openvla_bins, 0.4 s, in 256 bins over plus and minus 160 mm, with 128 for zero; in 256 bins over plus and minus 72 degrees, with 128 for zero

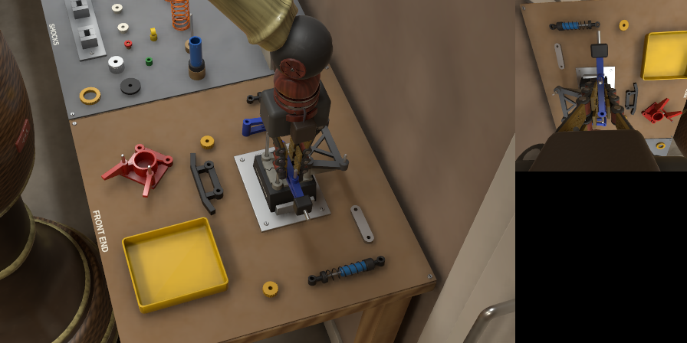R 49 -8 1268, -3 56 83, -95 24 -19, 10. Camera 1191, 2 -58 -82

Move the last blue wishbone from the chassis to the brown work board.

131 144 115 129 112 107 5
